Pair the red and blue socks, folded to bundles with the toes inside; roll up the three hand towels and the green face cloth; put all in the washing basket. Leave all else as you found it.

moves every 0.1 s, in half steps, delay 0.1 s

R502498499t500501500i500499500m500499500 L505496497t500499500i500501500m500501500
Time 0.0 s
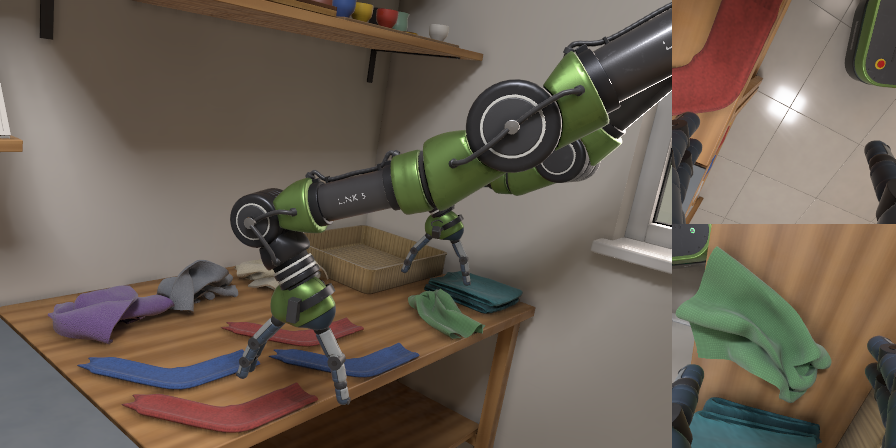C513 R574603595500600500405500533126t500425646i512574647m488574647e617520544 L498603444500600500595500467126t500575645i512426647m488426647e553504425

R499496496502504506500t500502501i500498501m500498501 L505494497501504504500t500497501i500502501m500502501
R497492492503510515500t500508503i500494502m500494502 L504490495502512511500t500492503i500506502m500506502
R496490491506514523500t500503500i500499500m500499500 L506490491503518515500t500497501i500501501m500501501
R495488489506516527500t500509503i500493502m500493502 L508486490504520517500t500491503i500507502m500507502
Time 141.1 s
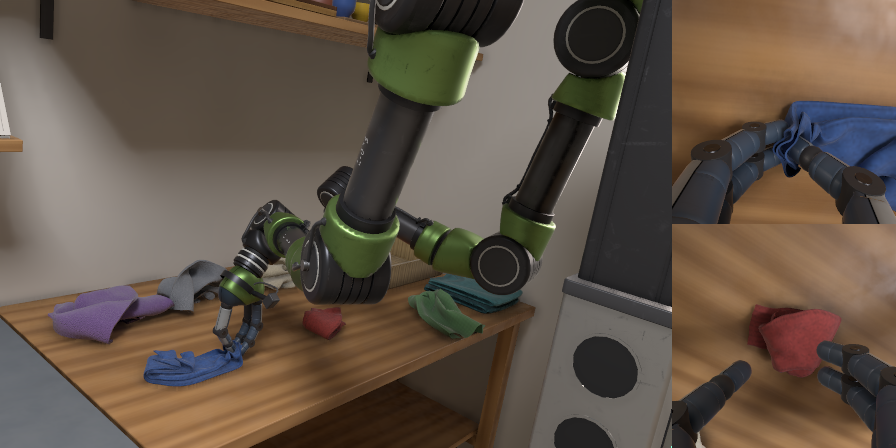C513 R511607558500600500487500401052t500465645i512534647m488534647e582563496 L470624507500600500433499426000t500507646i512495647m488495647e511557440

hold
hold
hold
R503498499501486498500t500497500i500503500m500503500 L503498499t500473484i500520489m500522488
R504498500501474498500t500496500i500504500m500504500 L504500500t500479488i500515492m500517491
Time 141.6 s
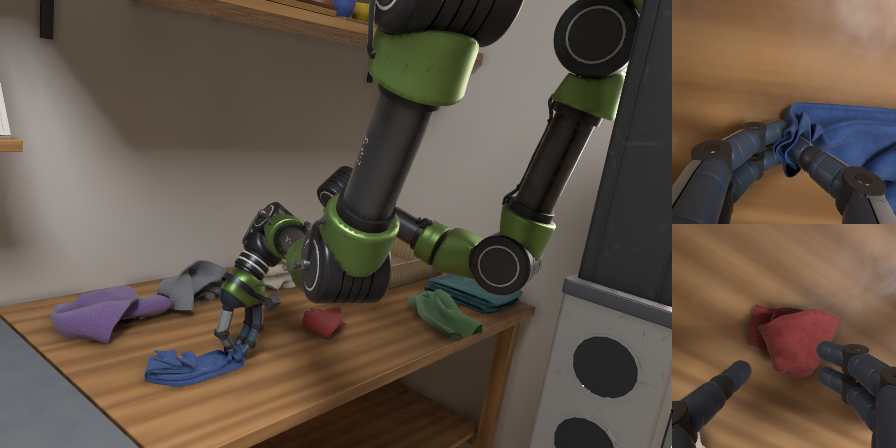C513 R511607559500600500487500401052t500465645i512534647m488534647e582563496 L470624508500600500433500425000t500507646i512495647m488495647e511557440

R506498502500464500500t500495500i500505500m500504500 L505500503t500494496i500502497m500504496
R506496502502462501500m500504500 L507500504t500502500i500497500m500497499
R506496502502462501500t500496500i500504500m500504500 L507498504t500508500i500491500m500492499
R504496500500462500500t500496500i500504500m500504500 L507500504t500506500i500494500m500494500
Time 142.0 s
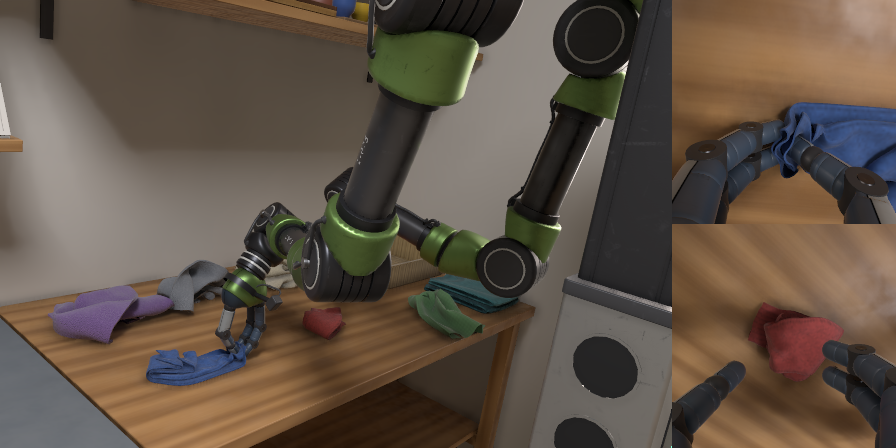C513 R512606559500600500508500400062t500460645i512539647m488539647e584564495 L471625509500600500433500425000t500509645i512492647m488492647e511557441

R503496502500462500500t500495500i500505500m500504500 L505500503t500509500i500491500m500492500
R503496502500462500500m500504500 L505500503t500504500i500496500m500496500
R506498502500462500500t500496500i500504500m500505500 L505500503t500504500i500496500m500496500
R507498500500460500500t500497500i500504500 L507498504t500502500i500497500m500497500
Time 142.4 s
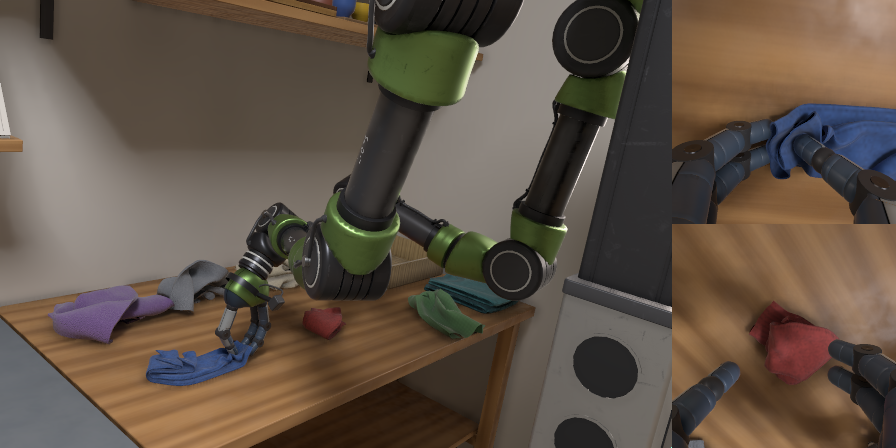C513 R513606560500600500531500405071t500455645i512544647m488543647e587564493 L472625509500600500433500425015t500517645i512484647m488485646e511557441

R504498500502460501500t500495500i500505500m500505500 L510498506t500502500i500498500
R503498499502460501500 L512496510t500502500i500498500m500498500
R501498498502460501500t500495500i500505500m500505500 L513494513
R501498498499462502500 L513490513t500502500i500498500m500498500
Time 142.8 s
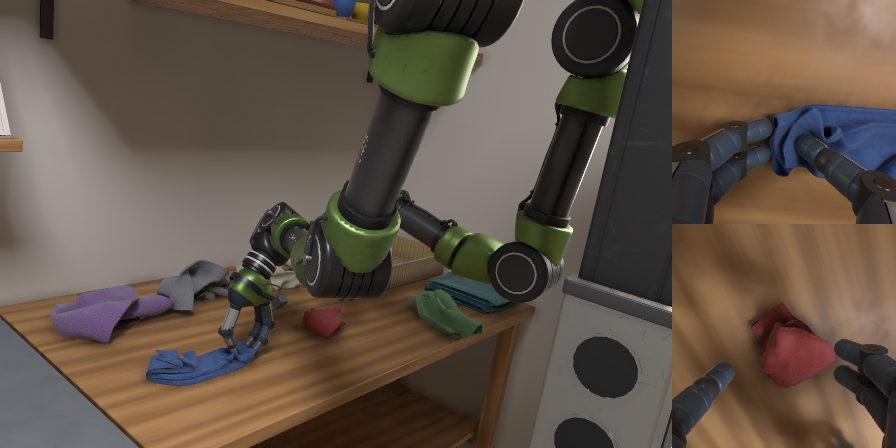C513 R513606560500600501553500415081t500450645i512548647m488548647e589565492 L473625511500600500433500425020t500519645i512482647m488482646e511556442

R501498498499474502500t500496500i500505500m500505500 L509478508
Rt500496500m500504500 L505464503t500502500i500497500m500497500
Rt500496500i500504500m500504500 L499454497t500502500i500498500
Rt500496500i500504500m500504500 L493450493500502500500
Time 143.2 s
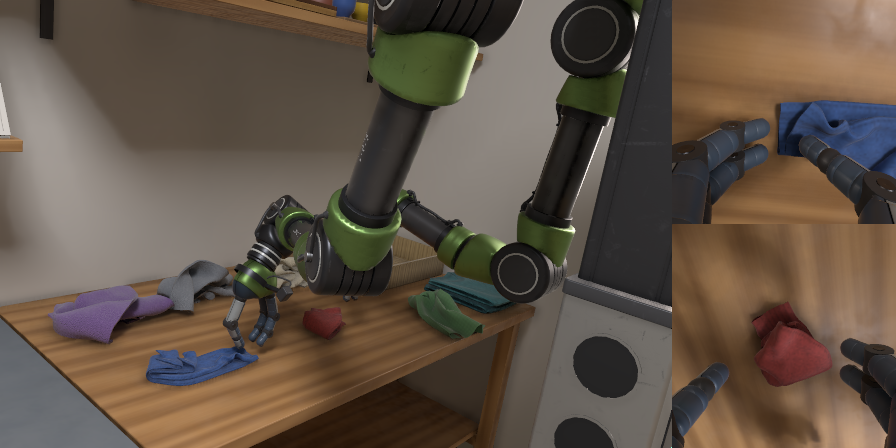C513 R513606560500600500564500423090t500446645i512553647m488553647e591565492 L475620513500600500433500425024t500521645i512480647m488480646e511556444

Rt500496500i500504500m500504500 L475456479500510500500
Rt500496500i500504500m500504500 L458464469500520500500
Rt500496500i500504500m500504500 L447472457501526498500
Rt500496500i500504500m500504500 L440476452501528498500
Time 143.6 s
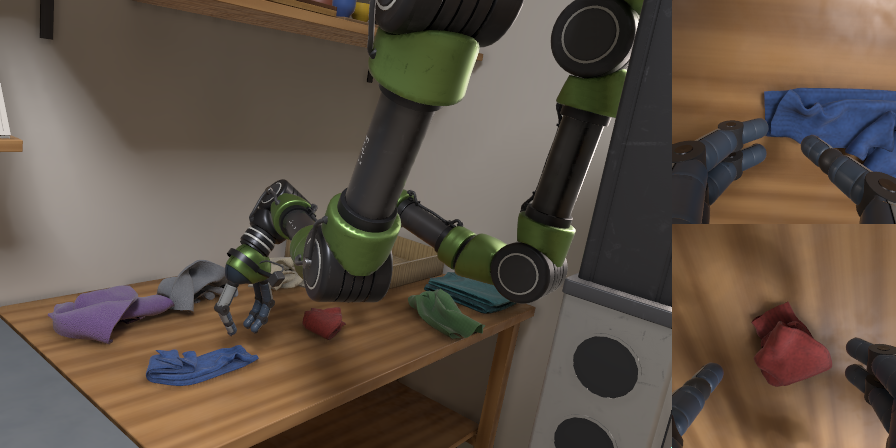C513 R513606560500600500564500423099t500441646i512558647m488558647e591565492 L470613510500600500428500431026t500522645i512479647m488479646e511557441

Rt500496500i500504500m500504500 L439478451500528500500
Rt500496500i500504500m500504500 L437482450500530500500
L436490452499530502500
Rt500497500i500503500m500503500 L434500451499532502500
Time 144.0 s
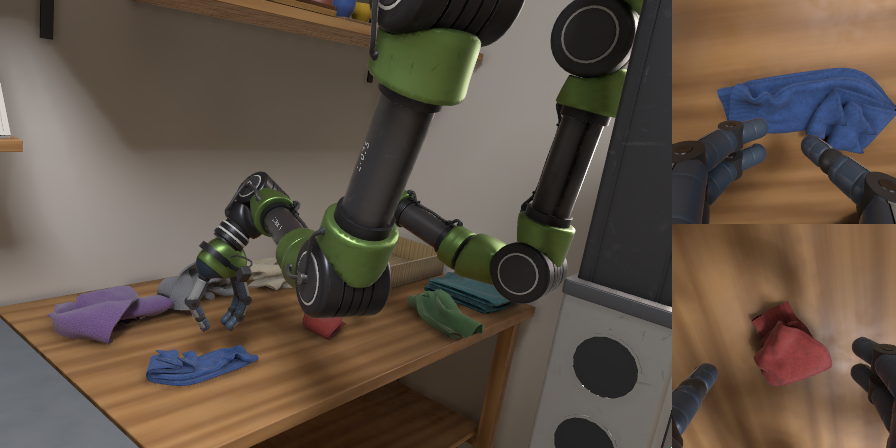C513 R513606560500600500564500423108t500437646i512562647m488562647e591565492 L460610502501600500418501442026t500522645i512479647m488479646e510559434

L434506451501532503500
Rt500498500i500503500m500503500 L432510450502532501500
L432510450502532501500
L438510453500532500500
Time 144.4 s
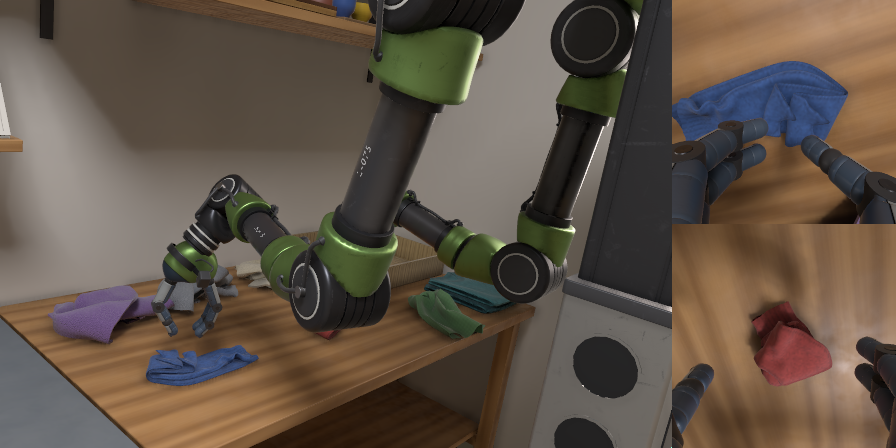C513 R513606560500600500564500423115t500433646i512566647m488566647e591565492 L447611493501600500408501461026t500522645i512479647m488479646e509561428

L457506468499522502500
L477502483
hold
hold
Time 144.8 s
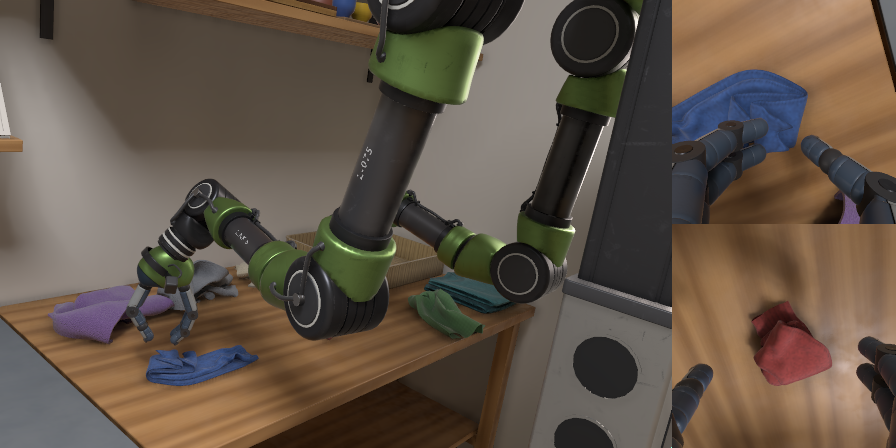C513 R513606560500600500564500423116t500433645i512567647m488567647e591565492 L440612488501600500404501473026t500522645i512479647m488479646e508562424

hold
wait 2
L501506503502502501500t500498500i500502500m500501500
L501512510502506501500t500493498i500505499m500505499
L501516513500508500500t500499500i500501500m500501500
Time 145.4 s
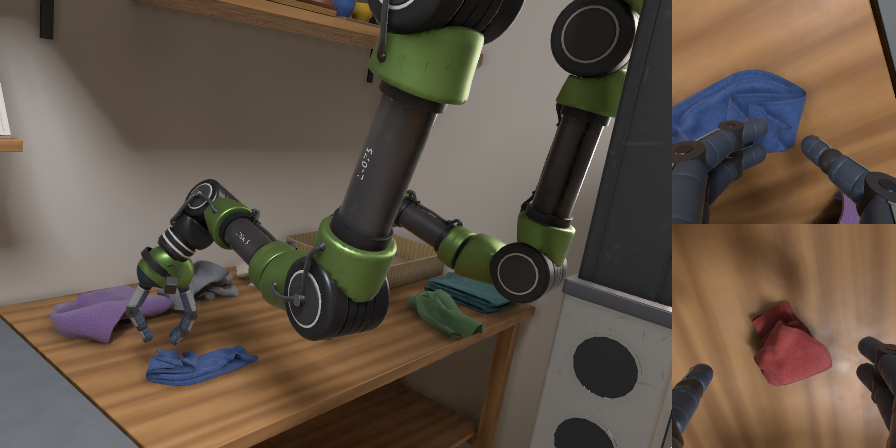C513 R513606560500600500564500423116t500433645i512567647m488567647e591565492 L440613488500600500404500473026t500522645i512479647m488479646e509562424

L500518514500508500500t500492497i500507498m500507498
L499518513500506500500t500499501i500502500m500502500
L499518513502506501500t500498501i500504501m500503501
L499518513502506501500t500499502i500503501m500502501
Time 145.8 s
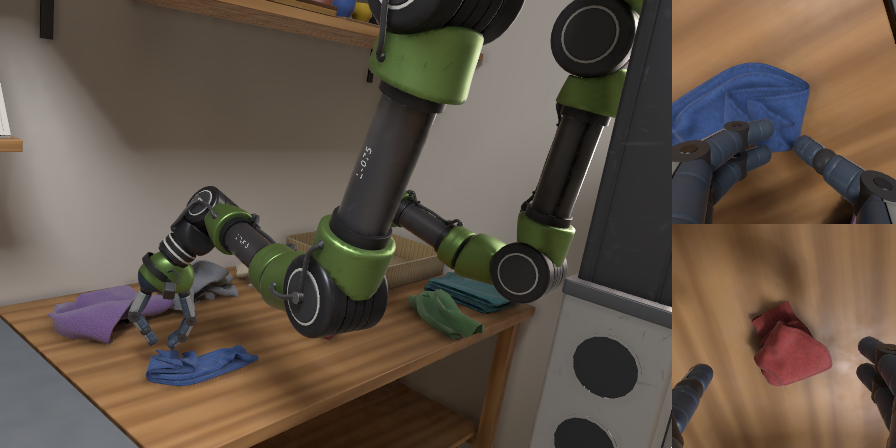C513 R513606560500600500564500423116t500433645i512567647m488567647e591565492 L440615490500600500403500477016t500516644i512484646m488483646e508562425

L500518512502508501500t500497501m500504501
L500516507t500497499i500503499m500503499
L501516506t500491496i500507497m500507497
L502516501t500497499i500502499m500502499
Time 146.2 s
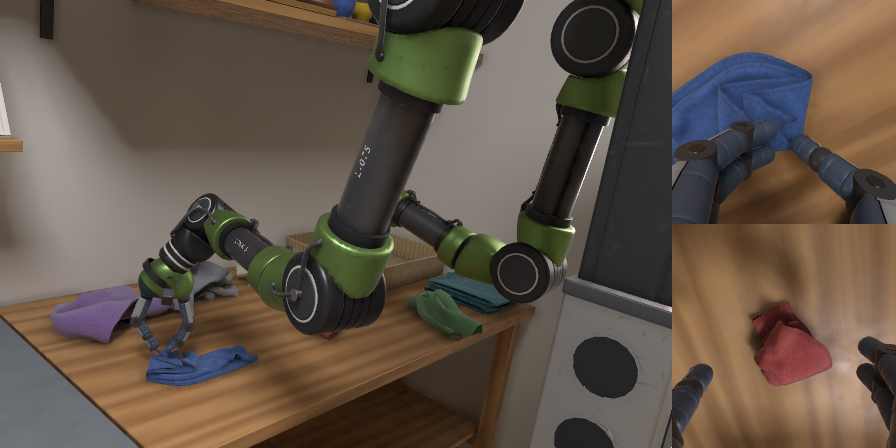C513 R513606560500600500564500423116t500433645i512567647m488567647e591565492 L439619493500600500402500481010t500514645i512487646m488486647e507561426

L502518501t500495498i500503499m500504499
L501516498t500494498i500505499m500505499
L501516498i500505499
Lt500499500i500501500m500501500
